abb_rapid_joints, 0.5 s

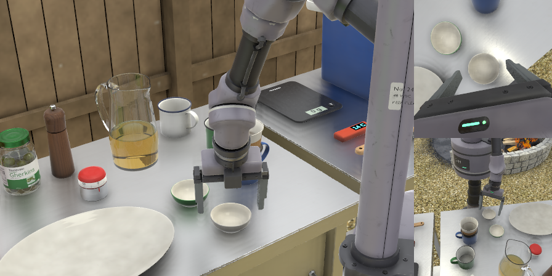R joints -55 56 102 -56 16 -94, 368 393 959, 29 7 -96, 25 -97 0, 110. Torso joints 327. Camera -698 208 1708, 86 18 -48, 19 -98 -3
MoveAbsJ [-54.9,56.2,101.8,-55.9,16.5,-94.0], vmax, fine, tool0;
g_MoveTo 110.0;
Set_torso [326.7];

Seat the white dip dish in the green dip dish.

MoveAbsJ [-54.8,60.2,99.9,-62.7,15.0,-86.4], vmax, fine, tool0;
g_MoveTo 94.0;
